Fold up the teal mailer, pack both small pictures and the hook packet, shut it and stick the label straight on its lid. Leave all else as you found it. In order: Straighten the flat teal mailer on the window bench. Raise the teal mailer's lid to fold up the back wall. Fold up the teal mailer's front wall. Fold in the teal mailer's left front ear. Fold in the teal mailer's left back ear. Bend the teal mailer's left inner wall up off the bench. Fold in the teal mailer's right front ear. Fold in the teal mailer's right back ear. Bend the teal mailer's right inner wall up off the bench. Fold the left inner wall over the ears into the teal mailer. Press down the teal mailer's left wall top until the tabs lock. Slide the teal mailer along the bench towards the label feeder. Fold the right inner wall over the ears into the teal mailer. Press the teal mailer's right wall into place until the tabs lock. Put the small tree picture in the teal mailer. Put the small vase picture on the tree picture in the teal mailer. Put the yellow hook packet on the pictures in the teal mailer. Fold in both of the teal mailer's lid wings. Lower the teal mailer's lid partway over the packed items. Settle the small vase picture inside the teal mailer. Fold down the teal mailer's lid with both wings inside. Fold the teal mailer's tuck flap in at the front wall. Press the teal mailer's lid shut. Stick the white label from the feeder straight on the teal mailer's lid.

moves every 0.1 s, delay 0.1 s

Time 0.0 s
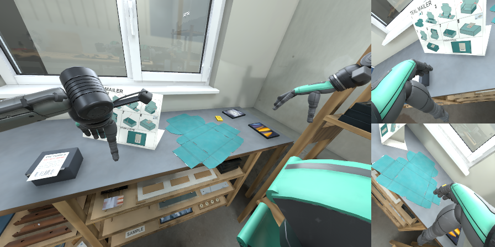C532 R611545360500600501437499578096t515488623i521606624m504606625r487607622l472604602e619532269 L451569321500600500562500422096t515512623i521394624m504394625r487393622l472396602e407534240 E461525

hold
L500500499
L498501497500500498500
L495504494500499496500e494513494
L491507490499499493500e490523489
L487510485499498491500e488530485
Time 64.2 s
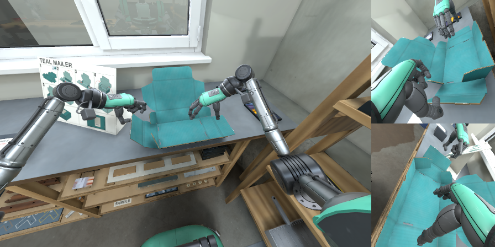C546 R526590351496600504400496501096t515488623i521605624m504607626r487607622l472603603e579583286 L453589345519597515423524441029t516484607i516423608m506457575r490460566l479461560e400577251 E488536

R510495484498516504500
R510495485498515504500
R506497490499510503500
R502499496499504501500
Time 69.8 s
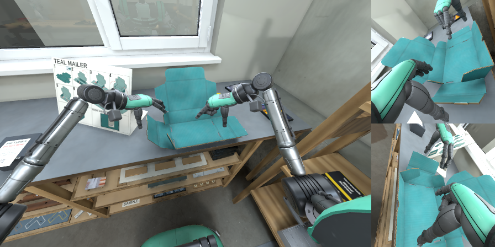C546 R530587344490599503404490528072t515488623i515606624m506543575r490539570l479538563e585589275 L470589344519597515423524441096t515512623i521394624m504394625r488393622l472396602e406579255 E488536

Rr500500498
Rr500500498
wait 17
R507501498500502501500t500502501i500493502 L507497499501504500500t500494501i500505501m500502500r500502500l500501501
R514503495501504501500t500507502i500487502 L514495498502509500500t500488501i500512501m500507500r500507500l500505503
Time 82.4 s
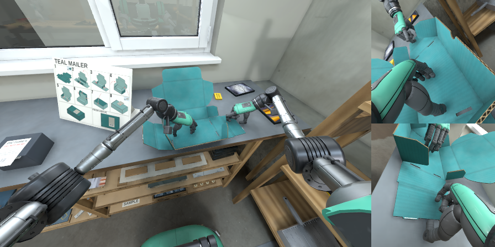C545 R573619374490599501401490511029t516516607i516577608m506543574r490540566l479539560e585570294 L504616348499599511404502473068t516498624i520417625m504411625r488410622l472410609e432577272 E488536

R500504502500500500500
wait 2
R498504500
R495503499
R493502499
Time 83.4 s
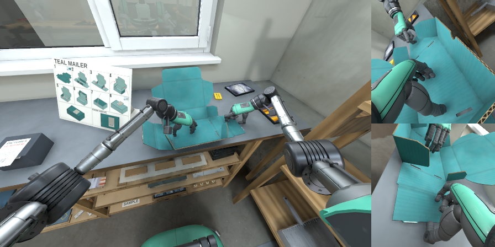C545 R571618373490600502401490511031t515514607i516577608m506543574r490540566l479539560e585572293 L503616348499599511404502473069t516498624i520418625m504411625r488410622l472410609e431577272 E488536

R496493501500500504500
R496490501500500504500t503504498
R495488501500500504500
R492487500500500504500t503505498
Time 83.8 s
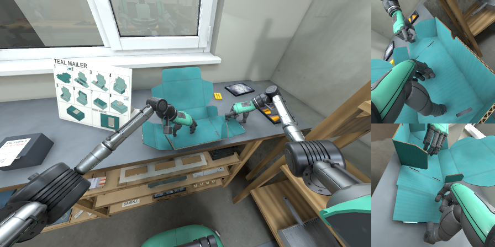C545 R571616373487599502401487511031t514514608i516577608m506543574r490540566l479539560e585572293 L503616348499599511404502473069t516499624i520418625m504411625r488410622l472410609e431577272 E488536

R489486499500500504500t503505497
R486486498500500504500t503505497
R484487498499500504500t504505497
R483489498499501505500t504505498
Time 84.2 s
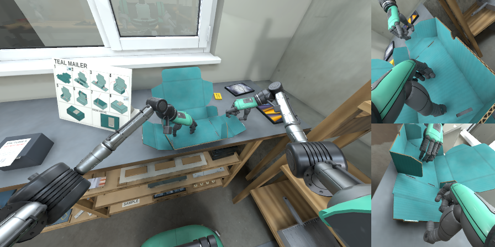C545 R569609372483598503402482510030t515515607i516577608m506543574r490540566l479539560e586572292 L503616348499599511404502473069t516499624i520418625m504411625r488410622l472410609e431577272 E488536

R482492497499501505500t503504498
R482494497500500504500
R485496498t501500500
R501500502499500500500t500498500
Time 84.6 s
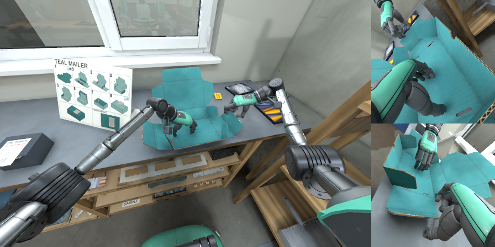C545 R563603371478597503403478510025t518521605i516577608m506543574r490540566l479539560e586575291 L503616348499599511404502473068t515498624i520417625m504411625r488410622l472410609e432577273 E488536

R518504507499501497500t500497501
R526512509499501494500t499497501
R524521508499500494500t498497501
R516529506499500494500
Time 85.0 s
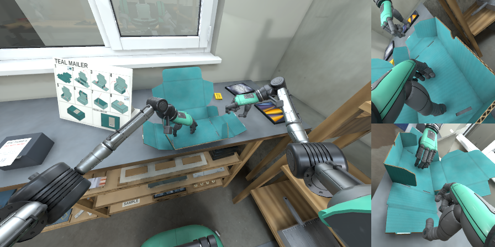C545 R568604372481598502402481511027t518518606i516577608m506543574r490540566l479539560e586572292 L504616348498599511404501473068t516497624i520417625m504411625r488410622l472410609e432577272 E488536

R509531504500500495500
R503525502
R500516501500500498500
R499510501
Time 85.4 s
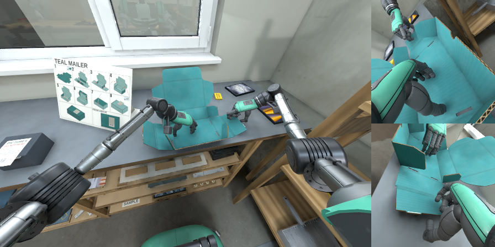C545 R573615374488599502401487511029t516517607i516577608m506543574r490540566l479539560e586570294 L504616348499599511404502473068t516498624i520417625m504411625r488410622l472410609e432577272 E488536

R499508501499500498500
R499506501i500501500
Ri499501500
hold
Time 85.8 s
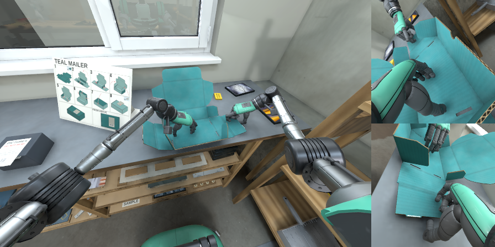C545 R572618374490599501401490511029t516517607i517576608m506543574r490540566l479539560e585571294 L504616348499599511404502473068t516498624i520417625m504411625r488410622l472410609e432577273 E488536

hold
R497502501
R494502500
R492501499500500501500i500501500
R492499499
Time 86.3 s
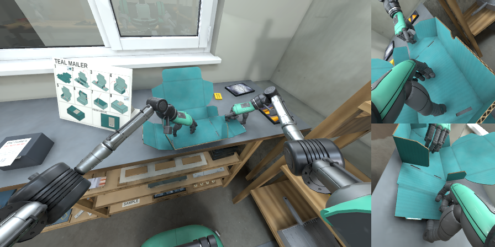C545 R571618373490599501401490511029t516517607i516577608m506543574r490540566l479539560e585572293 L504616348499599511404502473068t516498624i520417625m504411625r488410622l472410609e432577272 E488536

R493498499500500501500
R493494500500499502500
R492486499500497504500i500499500
R490476497500495507500
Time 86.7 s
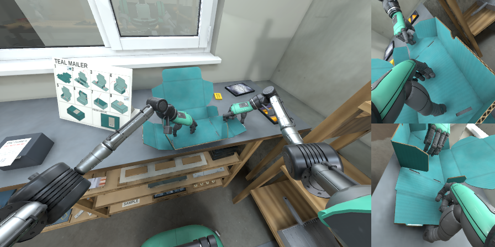C545 R568617372488599501401488511029t516516607i516578608m506543574r490540566l479539560e585574292 L504616348499599511404502473068t516498624i520417625m504411625r488410622l472410609e432577272 E488536

R487472496500495508500
R485473496500497508500
R483474497500499508500
R481475496500499508500
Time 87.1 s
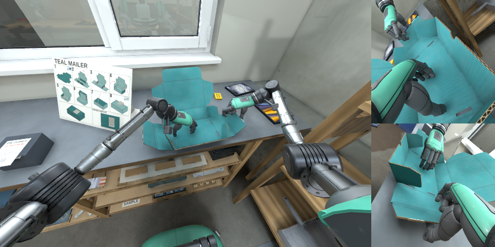C545 R562606370479598501402478505029t516516607i516577608m506543574r490540566l479539560e585574292 L504616348499599511404502473068t516498624i520417625m504411625r488410622l472410609e432577272 E488536

R478478496500500509500
R476482495500500510500
R474486494500500510500
R471489493500500510500
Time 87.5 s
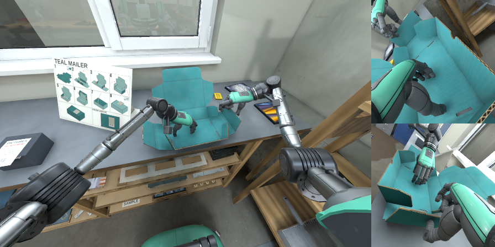C545 R553596368467594502406467504029t516516607i516577608m506543574r490540566l479539560e583577290 L503616348499599511404502473068t516498624i520417625m504411625r488410622l472410609e432577272 E488536

R470493493500500509500
R469497493500500509500t500501500
R468501493
R472504494
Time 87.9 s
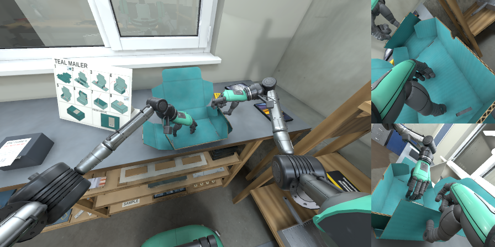C545 R541592364455589503411455503029t516517607i516577608m506543574r490540566l479539560e578583287 L503616348499599511404502473068t516498624i520417625m504411625r488410622l472410609e432577273 E488536

R493499501499501498500
R518492508499502494500
R534489513499503492500
R538491513499504491500t500499500
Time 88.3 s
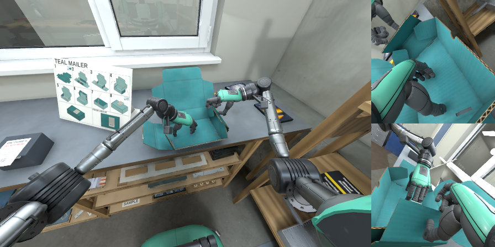C545 R538590364457590502410457505028t516517607i516577608m506543574r490540566l479539560e578584287 L504616348498599511404502473068t516498624i520417625m504411625r488410622l472410609e432577273 E488536

R538494513499504491500t500499500
R538497514499504491500
R538500514499504491500
R536502513499504492500
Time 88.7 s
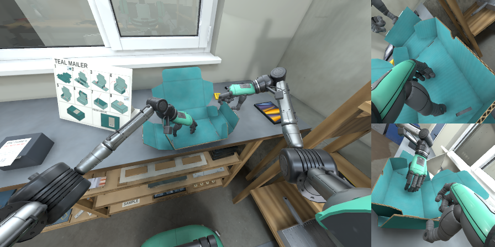C545 R553587368469595503406468510029t516516607i516577608m506543574r490540566l479539560e584576290 L504616348499599511404502473068t516498624i520417625m504411625r488410622l472410609e432577272 E488536

R523502509
R509502504500501498500
R501501502
hold
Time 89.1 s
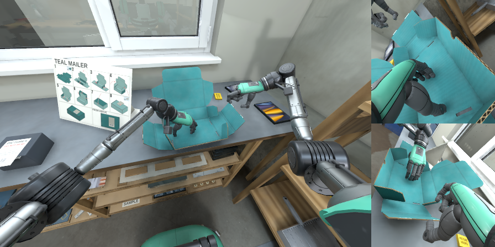C545 R563587371475597504404475514029t516516607i516577608m506543574r490540566l479539560e587571292 L504616348499599511404502473068t516498624i520417625m504411625r488410622l472410609e432577272 E488536

R500501502i500501500
Rt501496504i500507503m499501504r500500501
Rt501483512i500524507m498512524r499499512l500499504
Rt501468511i503541503m497546540r497523541l499505528
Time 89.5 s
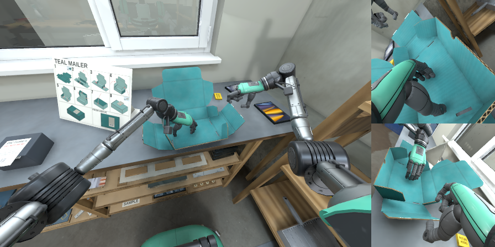C545 R564587371476597504404476514031t516515608i516579608m506544575r490540566l479539560e587571292 L504616348499599511404502473068t516498624i520417625m504411625r488410622l472410609e432577272 E488536

Rt499457499i505540497m498577530r496566545l494539545
Rt496464489i505525494m500574508r497587523l491580523
Rt497479487i503513494r500561501l492576497
Rt499493492r502525492
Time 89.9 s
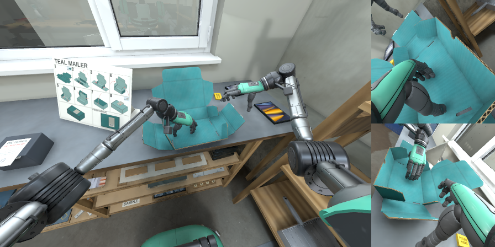C545 R563587371476597504404475514096t516471614i520624610m503614615r486598616l476578606e587571292 L504616348499599511404502473068t516498624i520417625m504411625r488410622l472410609e432577272 E488536

Rr501511494l499513489
R500501501499501500500l500505495
R496500501498508499500l499503497
R491500500498515497500l499503497
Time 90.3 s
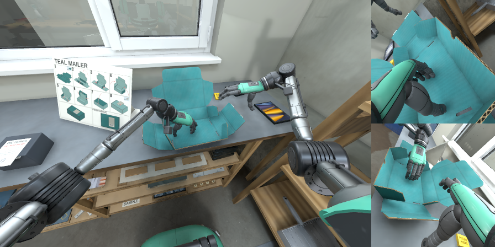C545 R563587371476597504404476515096t515464606i521630607m504630609r488629606l470622586e587572292 L504616348499599511404502473068t516498624i520417625m504411625r488410622l472410609e432577272 E488536

R488499499497519497500
R489498498497521497500
R489499499497521498500
R488500499497520498500
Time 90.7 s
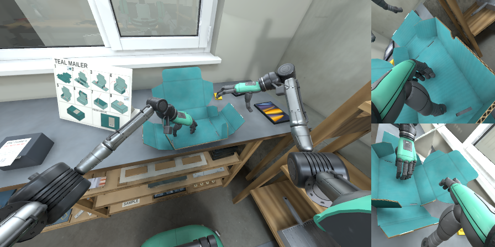C545 R560586370481598506410480539096t515464606i521630607m504630608r488630605l469624584e588578286 L504616348499599511404502473068t516498624i520417625m504411625r488410622l472410609e432577272 E488536

R488501499497520497500
R489501499497520497500e495512490
R489503499497520497500
R488504500497520497500
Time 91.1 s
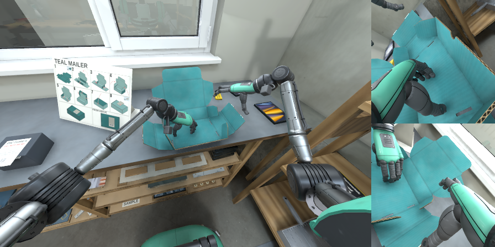C545 R555586369486599507424485564096t515464606i521630607m504630608r488630605l469624584e587584281 L504616348499599511404502473068t516498624i520417625m504411625r488410622l472410609e432577273 E488536

R488507500497520497500
R488508499497520497500
R488510499497520497500
R488509499497520497500
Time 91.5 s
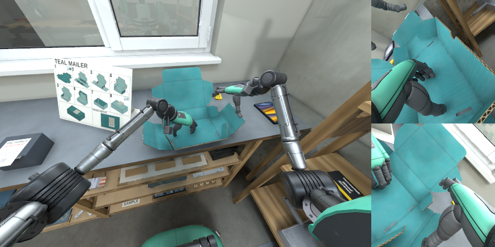C545 R550588368492600506445491583096t515464606i521630607m504630608r488630605l469624584e585587278 L504616348499599511404502473068t516498624i520417625m504411625r488410622l472410609e432577273 E488536

R489511499497520497500
R488511499497520497500
R488511500497520497500
R489510500497518497500
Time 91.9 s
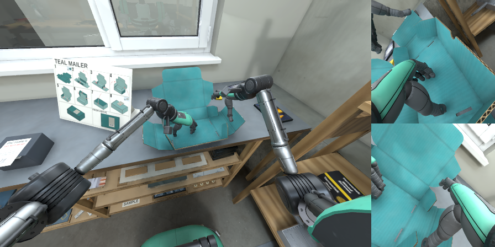C545 R546592367497600503471496596096t515464606i521630607m504630608r488630605l469624584e581590277 L504616348499599511404502473068t516498624i520417625m504411625r488410622l472410609e432577273 E488536

R493507501498512498500
hold
hold
hold
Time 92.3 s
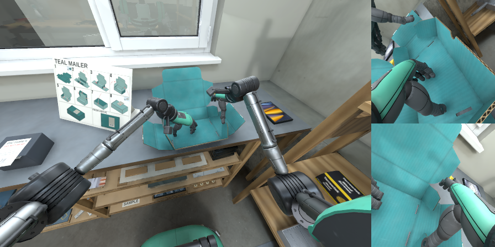C545 R543595367500600501489499599096t515464606i521630607m504630608r488630605l469624584e577591278 L504616348499599511404502473068t516498624i520417625m504411625r488410622l472410609e432577272 E488536

hold
R501502501
hold
R501502502
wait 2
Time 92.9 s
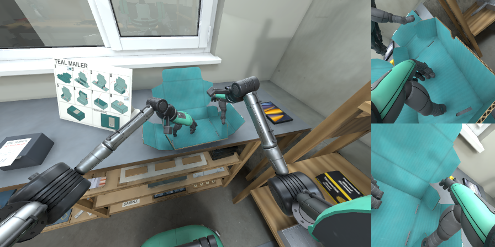C545 R543595367500600501488499599096t515464606i521630607m504630608r488630605l469624584e577591277 L504616348499599511404502473068t516498624i520417625m504411625r488410622l472410609e432577273 E488536

hold
R500506501
R500511501
R500514501501500500500
R500513501
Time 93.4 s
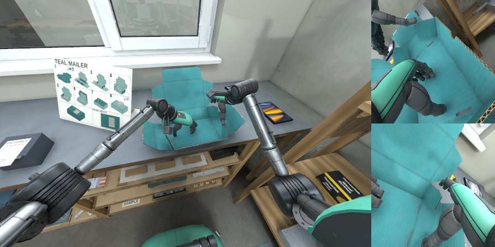C545 R543597367500600501488499599096t515464606i521630607m504630608r488630605l469624584e577592277 L504616348499599511404502473068t516498624i520417625m504411625r488410622l472410609e432577273 E488536

R500512501498500500500
R501508501495500500500
R502504497
R503502492498500500500
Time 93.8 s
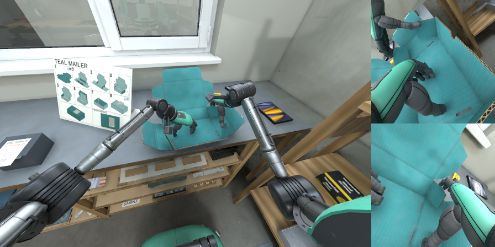C545 R543601366500600498488502599096t515464606i521630607m504630608r488630605l469624584e577593275 L504616348499599511404502473068t516498624i520417625m504411625r488410622l472410609e432577272 E488536

R504502488
R504501488
R504501488
R504502489499500500500i499499501m500499500
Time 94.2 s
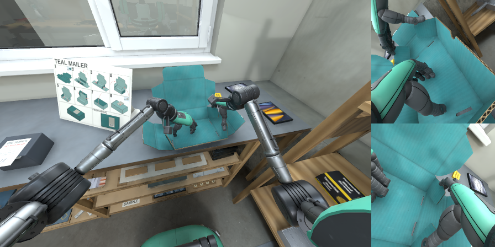C545 R544601361500600498488502599096t515464606i522631606m504631608r488630605l469624584e579594273 L504616348499599511404502473068t516498624i520417625m504411625r488410622l472410609e432577273 E488536

R505502489i499498501
R505503489498500500500
R504503489497500500500i499497502
R504504490496500499500
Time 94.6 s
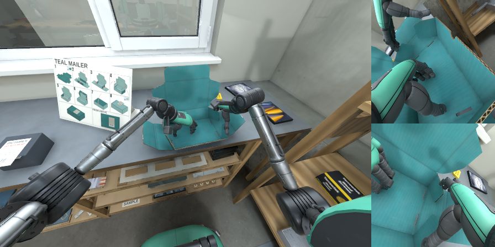C545 R546601356500600497488503599096t515464606i521631606m504630608r488630605l469624584e581595269 L504616348499599511404502473068t516498624i520417625m504411625r488410622l472410609e432577273 E488536

R505504490495500499500
R505505490i499497502
R503509494502500501500
R501513497509501501500i499496503
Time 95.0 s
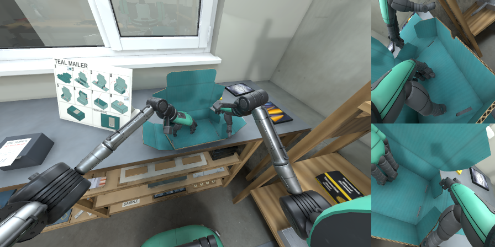C545 R548602352501600494488507599096t515464606i521632605m504630608r488630605l469624584e583595266 L504616348499599511404502473068t516498624i520417625m504411625r488410622l472410609e432577273 E488536

R499513499511503501500
R497512501510506501500i499494504
R493508503505510500500i499494504
R490505504500514500500i499494504
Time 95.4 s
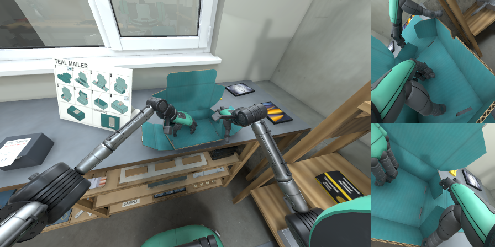C545 R547606352499600509493491599096t515464606i521631606m504630608r488630605l469624584e584599257 L504616348499599511404502473068t515498624i520417625m504411625r488410622l472410609e432577273 E488536

R487503505498517500500
R487503506498518500500
R487504506498517500500t503500501
R487504506498516500500t506501502
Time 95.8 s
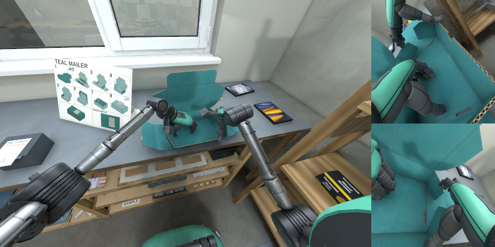C545 R542605353501600508516491598096t510463605i521629607m504630608r488630605l469624584e577601259 L503616349498599511404502473068t515497624i520417625m504411625r488410622l472410609e432577273 E488536

R491505505499511500500t507501502
Rt508501501
Rt507500501
Ri501497502
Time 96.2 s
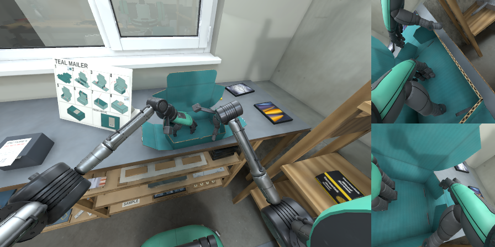C545 R540605353502600508527492596096t513463606i520629608m504630608r488630605l469624584e571601263 L504616349498599511404501473068t515497624i520417625m504411625r488410622l472410609e432577273 E488536

Rt507501501 L499512499i501494500
Ri501498502 L500506497497500499500t500498500m500499500l500498499
L501499494494499498500t500500501i501493500m500498500r500499500l500497499
L502493493493498496500t502502500i501494500m500497500r500498500l500496499
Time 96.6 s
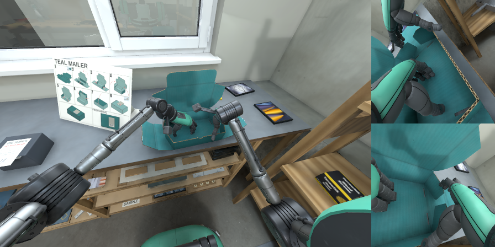C545 R540605353502600508527492596096t516463606i520629607m504630608r488630605l469624584e571601262 L503616347499600509404502472070t512497624i520412625m504411625r488410622l473410609e431577272 E488536

Ri501497502 L501484493494498496500
Rt504501501 L492472493496498495500
Rt503501501 L482461493499498494500
Ri501497502 L476457493502496492500e471497491
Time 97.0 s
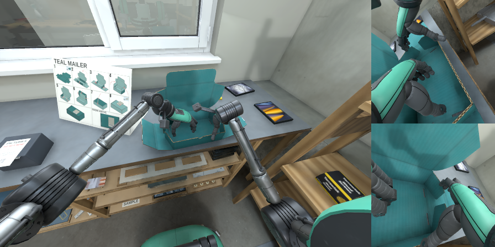C545 R540605353501600507527492596096t517463606i521630607m504630608r488630605l469624584e571601262 L502607344505600502405505469075t515498624i521408625m504408625r488408622l473408608e429577272 E488536

L473460492503493491500t500496500i500503500m500503500r500503500l500503501
Rt502501501 L466473489503489493500t500490500i500509500m500508500r500508500l500509501
L458488485502485496500t500487500i500513500m500512500r500512500l500512501
R498506500499501499500 L454496484501484498500t500488500i500512500m500512500r500512500l500510500
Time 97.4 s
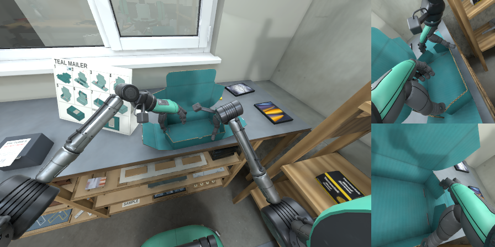C545 R540605353501600507527492596096t516464606i521630607m504630608r488630605l469624584e571601262 L490593339515599508410517459063t515492624i521414625m504414625r488413622l473415610e417577266 E488536

Rt502501500i502497502 L453497484500484498500t500496500i500502500m500501500r500506500l499502499
L453497484500484498500t501485498i500507499m500503499r500505500l500501500
L453498484501484498500t500498500i500503500m500504500l500501500
L454498484501484499500t500494500i500505500m500504500r500502500
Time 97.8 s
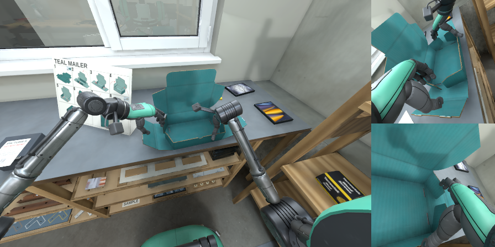C545 R540605353502600507528493596096t515463605i521630607m504630608r488630605l469624584e570601262 L471591333516598513423520439041t516479624i521424625m504421625r488423622l473421609e402580250 E488536

Ri501496502 L454500484501485499500t501484496i500511498m500508499
Rt503502502 L456509486501489498500t499503500i500499500m500501500
Ri501496503 L461520489501494498500t499507501
Ri501496503 L475526494501498499500
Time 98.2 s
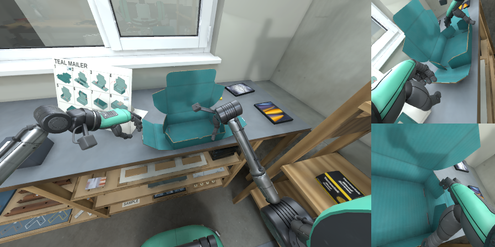C545 R540605353502600507528493596096t515463606i521630606m504630608r488630605l469624584e570601262 L452593326515597518436524427031t515474623i521429624m504427625r488424622l473422609e391578233 E488536

Rt503502502 L491527498501500499500
R499505501500500500500 L503527501501500499500
L506525503502500499500
Rt504502501 L505516502
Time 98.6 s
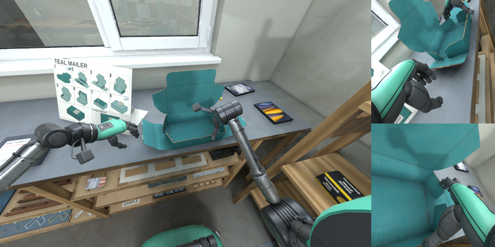C545 R540605353502600507528493596096t515464606i521630607m504630608r488630605l469624584e570601262 L449604325517596520437526427041t515481624i521425625m504425625r488424622l473422609e390578225 E488536

Ri501496503 L502506501
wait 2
R498506501i500496503
hold
L499501502
Rt504503502 L499501503
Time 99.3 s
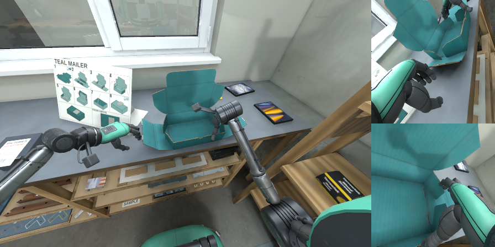C545 R539605353502600507528492596096t515463605i521630607m504630608r488630605l469624584e571601262 L450606326517596521437527427041t515481624i521425625m504425625r488424622l473422609e391580224 E488536

hold
Rt504503503
Ri501495503
L502500501
L509498503500501499500
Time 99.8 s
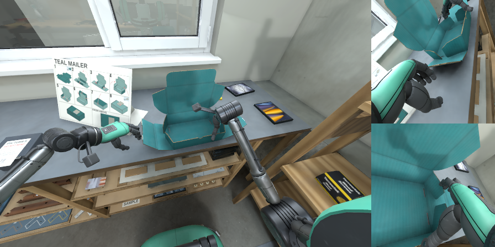C545 R539605353502600507528492596096t515464606i521630607m504630608r488630605l469624584e571601262 L450606326517596521437527427041t515481624i521425625m504425625r488424622l473422609e391580224 E488536

Rt503502501 L516494505500503500500
L519491507499505500500
L519488507499506501500
R499506501 L518486507498507501500
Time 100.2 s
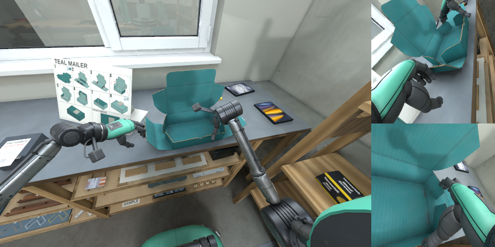C545 R539605353502600508528492596096t515463606i522630607m504630608r488630605l469624584e571601262 L456604328519596520434527430041t515481624i520425625m504425625r488424622l473422609e393581229 E488536

L516485507498508502500
R499506501i499495504 L516486507499509501500
L515489508500510499500i501500501
L515492508501512497500
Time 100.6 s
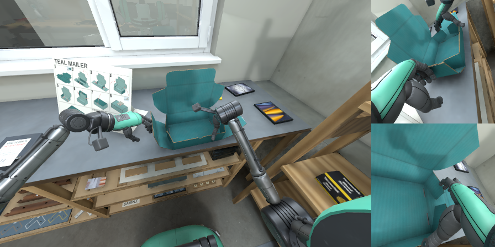C545 R539605353502600508527492596096t515463605i522630607m504630608r488630605l469624584e571601262 L463598330519597516426525438041t515481624i521425625m504425625r488424622l473422609e396581238 E488536

Rt504502502 L514494508503513496500
L514495508503514496500
R499506501499501500500 L514497509503514496500i500500499
R498506501498503500500t504502501 L517501510503513494500
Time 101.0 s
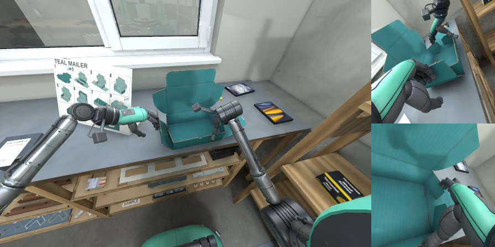C545 R539605353502600508527492596096t515464606i521630607m504630608r488630605l469624584e571601262 L469595333527595515417531454041t515482624i521425626m504425625r488424622l473422609e400581244 E488536

R496506500498506500500 L520506510503513492500
R495507500497507500500 L522509510503511492500m500499500
R495507500497507501500i499495503 L522510509503508493500
R495507500497507501500t506501501 L522510508502505495500m500498501
